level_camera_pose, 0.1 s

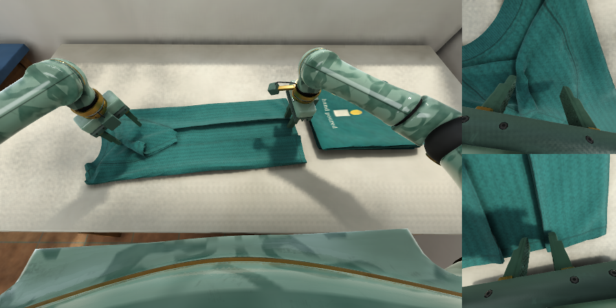R 195 485 384, -1 100 9, -11 -9 99, 30. L -315 458 317, 10 99 12, 67 -16 72, 70. Base. Camera 1310, 0 89 46, 100 0 0
R549621346499600509489491599030 L421614329510599512567484572070 B500500500

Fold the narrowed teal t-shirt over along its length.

R549621345500600506489494599030 L423615329505600506564492576070
